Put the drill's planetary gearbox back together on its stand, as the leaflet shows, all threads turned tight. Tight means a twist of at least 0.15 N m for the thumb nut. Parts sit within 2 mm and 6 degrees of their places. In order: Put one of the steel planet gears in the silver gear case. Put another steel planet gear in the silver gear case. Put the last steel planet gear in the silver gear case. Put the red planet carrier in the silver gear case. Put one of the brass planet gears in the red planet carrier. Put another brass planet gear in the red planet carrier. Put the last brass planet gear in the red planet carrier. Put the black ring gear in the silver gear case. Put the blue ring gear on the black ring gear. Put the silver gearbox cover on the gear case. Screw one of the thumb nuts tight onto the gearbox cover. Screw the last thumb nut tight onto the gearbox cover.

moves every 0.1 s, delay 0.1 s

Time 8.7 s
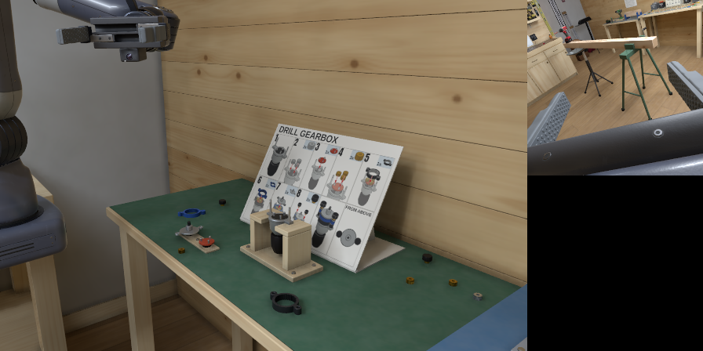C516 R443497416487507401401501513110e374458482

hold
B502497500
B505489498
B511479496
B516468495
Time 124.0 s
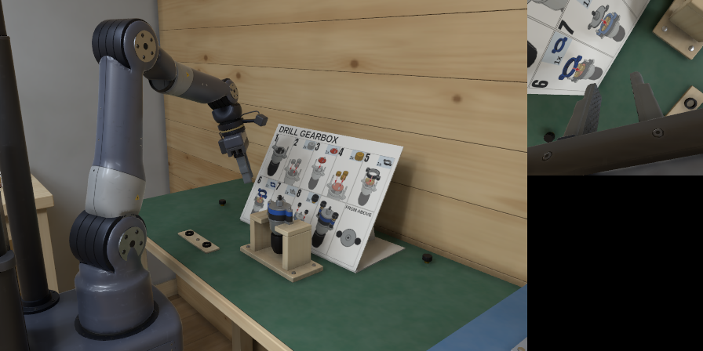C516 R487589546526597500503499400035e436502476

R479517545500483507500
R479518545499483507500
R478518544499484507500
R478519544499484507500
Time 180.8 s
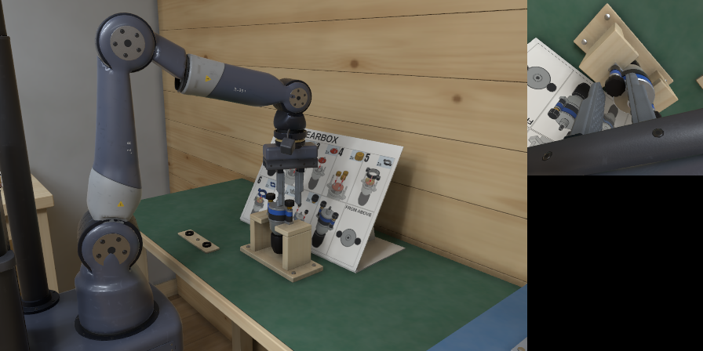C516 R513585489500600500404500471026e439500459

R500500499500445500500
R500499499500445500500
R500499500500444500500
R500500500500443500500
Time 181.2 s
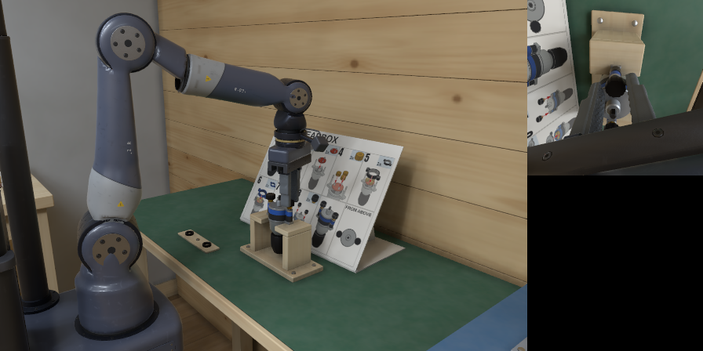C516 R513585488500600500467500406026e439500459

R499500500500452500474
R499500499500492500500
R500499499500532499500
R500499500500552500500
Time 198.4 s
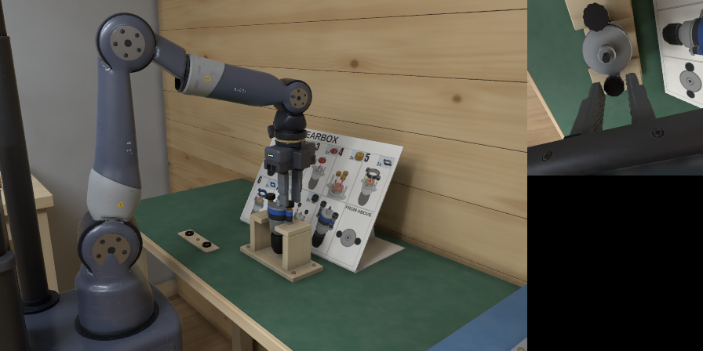C516 R513585489500600500560500580026e439500459

R500499500500444500500
R500500500500444500500
R500500499500444500500
R500500499500445500500
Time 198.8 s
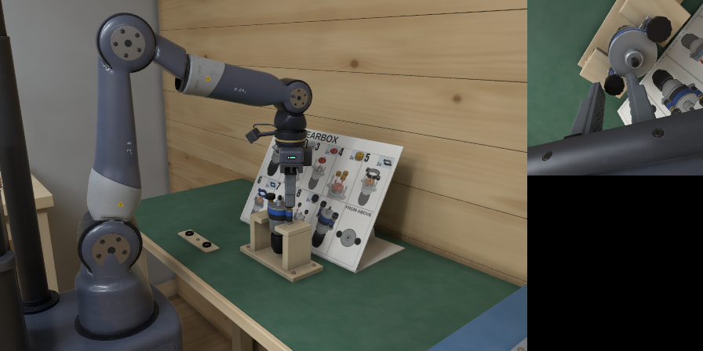C516 R513585489500600500480500598026e439500459

R499500500500444500500
R499500500500444500500
R500499499500445500500
R500499499500445500500
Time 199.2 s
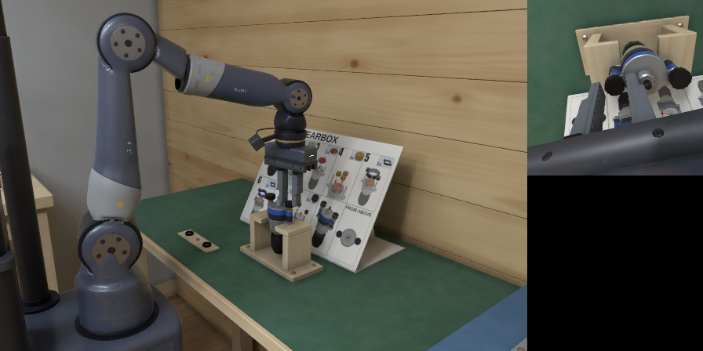C516 R513585489500600500420500560026e439500459

R500500500500444500500
R500500500500444500500
R500500500500445500500
R500500499500444500500
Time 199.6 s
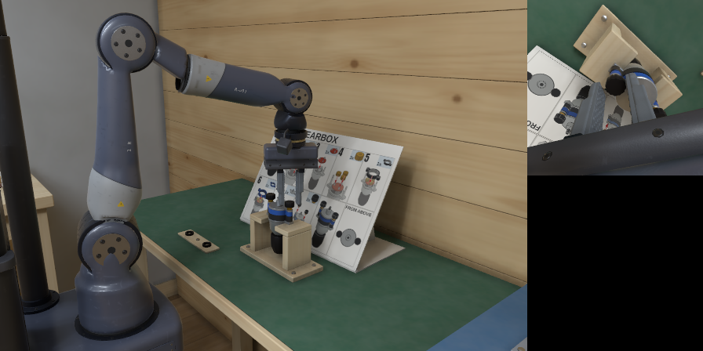C516 R513585489500600500405500470026e439500459

R500500499500445500500
R500499499500445500500
R499499500501444500500
R499500500501444500500
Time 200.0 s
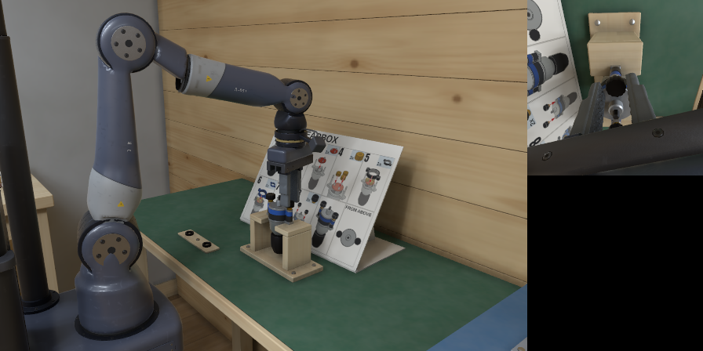C516 R513585488500600499458499409026e439500459

R500500500500451499474
R500500500500489499500
R500499499500528500500
R500500500500547500500
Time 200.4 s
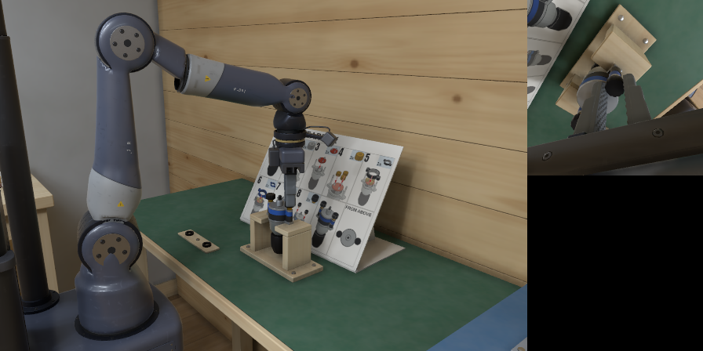C516 R513585488500600500503500400020e439500459

R500499500500550500500
R500499500500550500500
R500499500500550500500
R500499500500550500500
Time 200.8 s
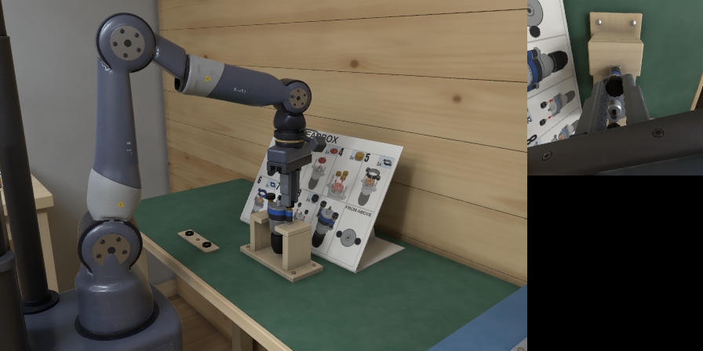C516 R513585488500600499429500430019e439500459

R500499500500550500500
R500499500500549500500
R500499500500549500500
R501499500500550500500
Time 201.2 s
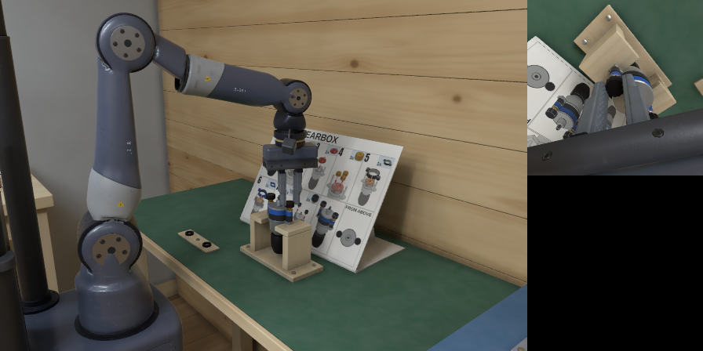C516 R513585488500600499401500487019e439500459

R501499500501551500500
R501499500501551500500
R501499500500551500500
R500499500500551500500
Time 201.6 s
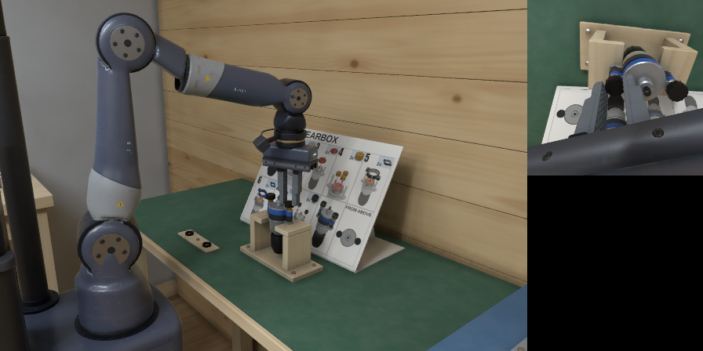C516 R513585488500600500424500565020e439500459

R500500499500551500500
R499500499500551500500
R500500500500548500500
R500500500500531500500
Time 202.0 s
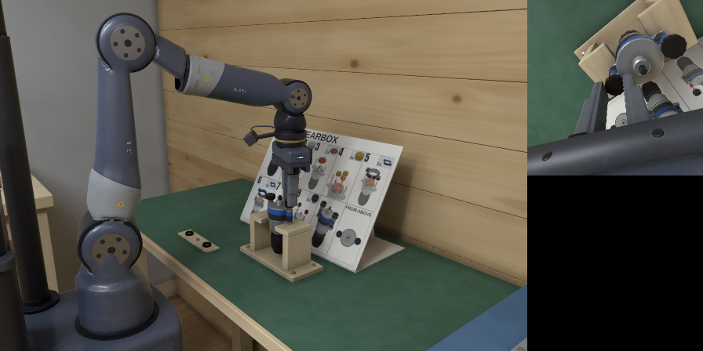C516 R513585488500600500489500599020e439500459

hold
hold
hold
R499500500500502500510
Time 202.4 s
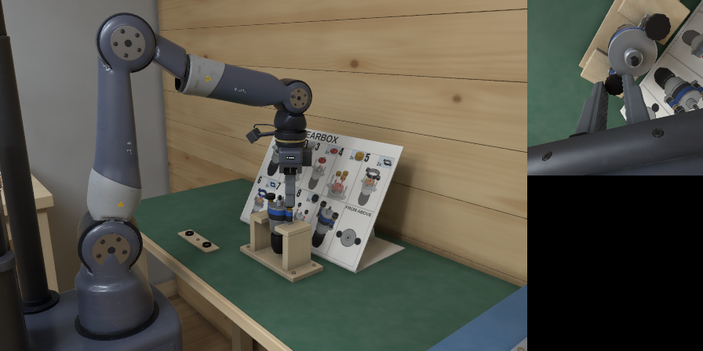C516 R513585488500600500505500600019e439500459

R499500500500502500505
R500499500
hold
hold
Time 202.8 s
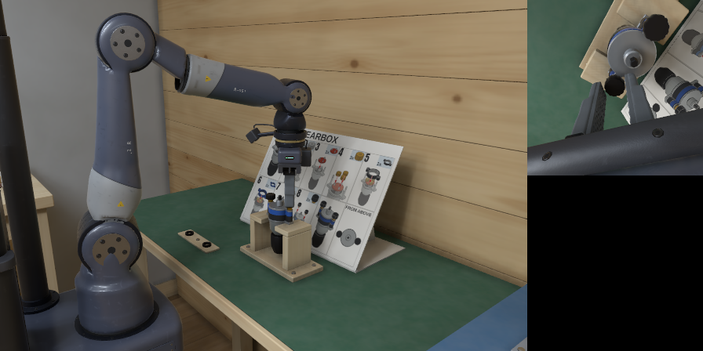C516 R513585489500600500507500600024e439500459

hold
R500497499
R500492499
R499484499
R498478499
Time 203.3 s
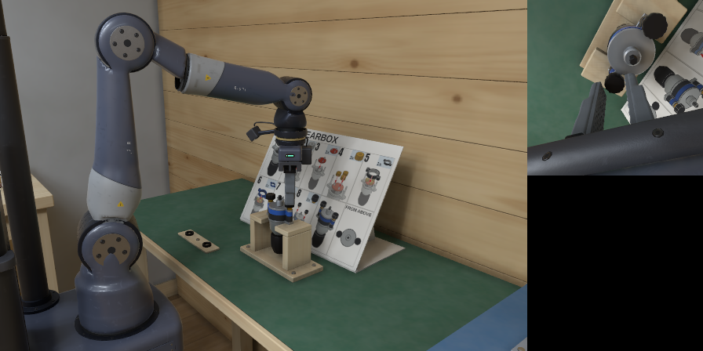C516 R513583488500600500507500600024e438500458

R497473499501499499500
R495472498502499497500
R491472496503500492500
R488476495504501489500
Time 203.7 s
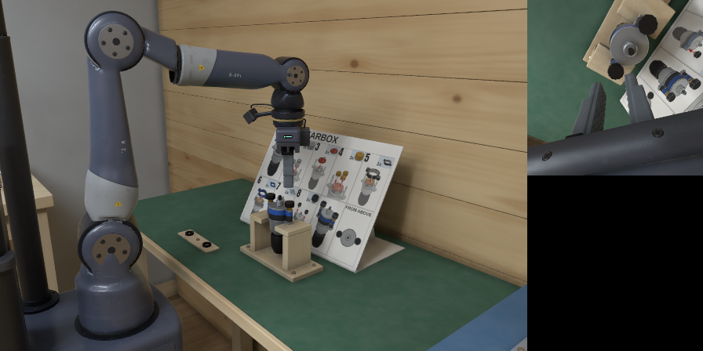C516 R511571488504600502506498600024e430499455

R487479494506500486500
R487481494506500484500
R487482494506500484500
R488483495506500486500
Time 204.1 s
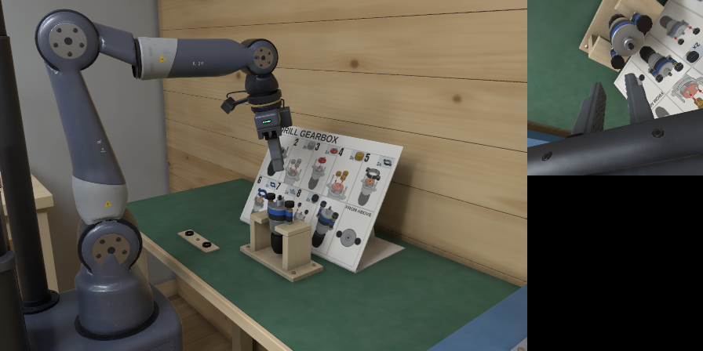C516 R506562485526596510505488599024e410500448

R491487496505500489500
R494492498503500493500
R498496499
hold
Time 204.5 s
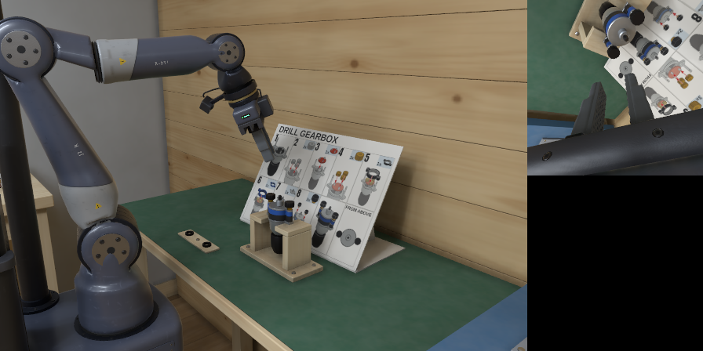C516 R502558484539591516503482598024e401502444

hold
hold
hold
hold
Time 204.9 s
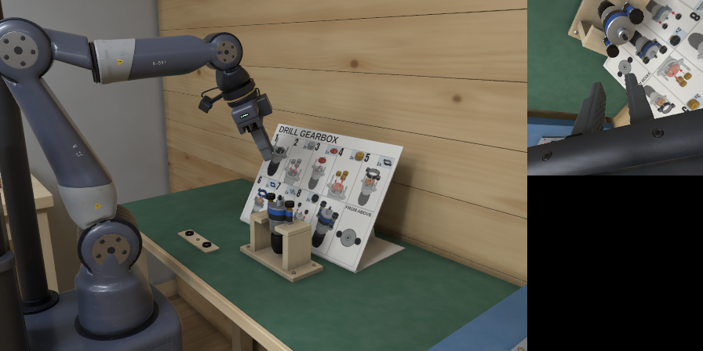C516 R502557484539591516503482598024e401502444

hold
hold
hold
hold
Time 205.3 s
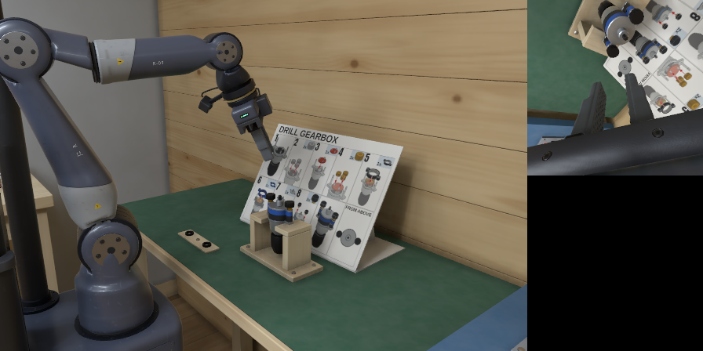C516 R502557484539591516503482598024e401502444

hold
hold
hold
hold
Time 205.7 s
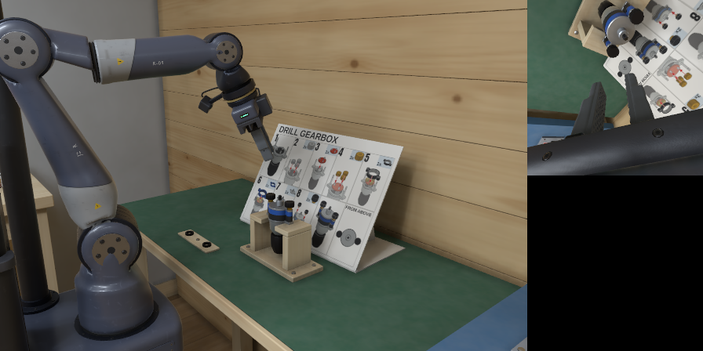C516 R502557484539591516503482598024e401502444

done
